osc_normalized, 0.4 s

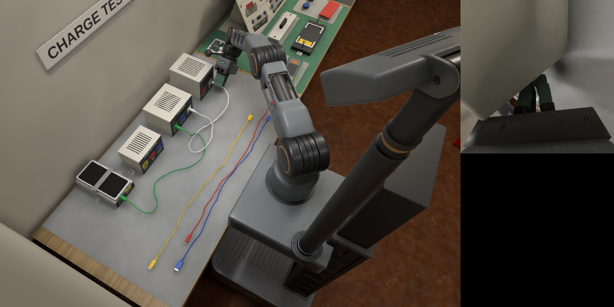R 490 -311 50, 1 67 -74, -1 -74 -67, 9. Base. Camera 41 520 1050, 22 -48 -85, -88 -47 4

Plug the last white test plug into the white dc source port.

[0.053, 0.000, 0.003, 0.000, 0.000, 0.000, 0.99, 0.000, 0.000, 0.000]
